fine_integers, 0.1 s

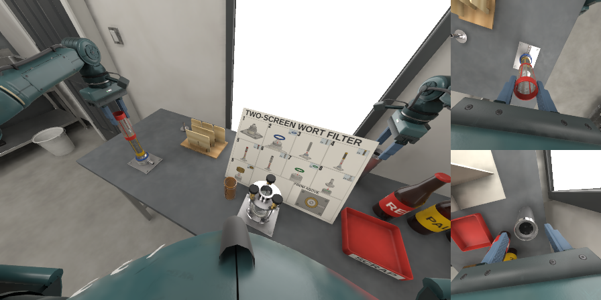R 518 -523 184, 0 0 -100, 90 -43 0, 75. L 565 414 246, 0 0 -100, -94 34 0, 40. Base. Head 3 45. Camera 111 4 551, 71 4 -70, 5 -100 0
51799,-52312,18437,26485,16808,-21,7490,56461,41430,24575,17991,-25752,-14,4036,0,0,0,524,7799

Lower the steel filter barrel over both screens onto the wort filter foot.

51779,-52368,15147,26485,16803,-9,6390,56456,41434,22028,18019,-25760,13,3651,2,7,2,532,7794
